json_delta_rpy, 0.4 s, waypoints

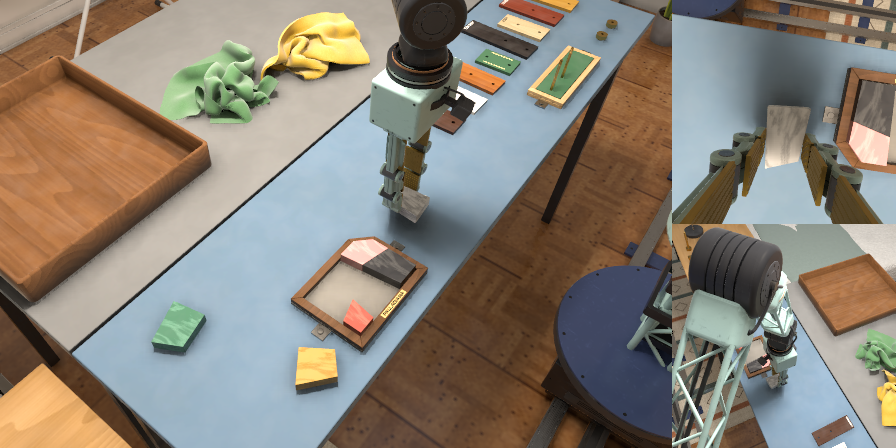R 543 452 73, 1 0 -100, -1 100 0, 45. Camera 224 1064 799, 38 -51 -77, -80 -60 0

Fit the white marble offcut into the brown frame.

{"arm": {"position": {"x": -5.0, "y": 48.4, "z": 8.2}, "rotation": {"roll": -0.2, "pitch": 0.1, "yaw": 37.9}, "grip": 0.24}}
